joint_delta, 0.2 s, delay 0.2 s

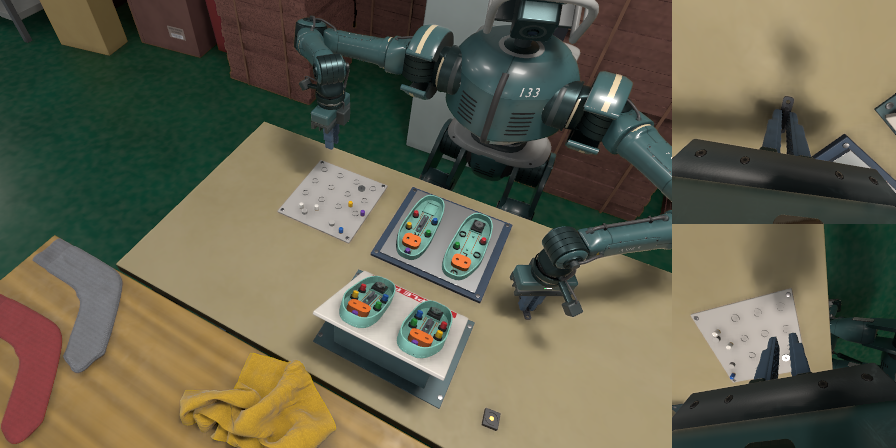R joints 95 83 -76 127 -77 104 -45, 320 -338 117, -1 0 -100, -100 -2 1, 15. L joints 91 52 -94 103 91 -87 81, 461 241 18, -1 -1 -100, 51 -86 0, 9. Torso joints 262. Base. Camera 1094 148 897, -54 -33 -77, -52 86 -1

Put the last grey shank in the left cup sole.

L506501504503502493505492 B500500500
